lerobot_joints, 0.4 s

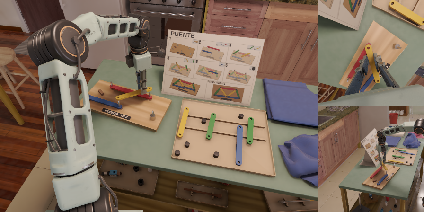R joints -18 43 -41 80 29 68 39, 596 -76 105, 0 0 -100, -91 -41 0, 20. Torso joints 271. Base. Camera -128 -148 748, 69 0 -72, 0 -100 0
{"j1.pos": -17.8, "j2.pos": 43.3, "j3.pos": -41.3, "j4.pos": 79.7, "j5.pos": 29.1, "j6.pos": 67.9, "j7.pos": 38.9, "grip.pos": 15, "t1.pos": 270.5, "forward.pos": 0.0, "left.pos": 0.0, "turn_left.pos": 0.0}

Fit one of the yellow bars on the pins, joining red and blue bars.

{"j1.pos": -17.7, "j2.pos": 43.5, "j3.pos": -41.0, "j4.pos": 80.1, "j5.pos": 29.4, "j6.pos": 67.3, "j7.pos": 38.7, "grip.pos": 0, "t1.pos": 270.5, "forward.pos": -0.1, "left.pos": -0.1, "turn_left.pos": 0.0}
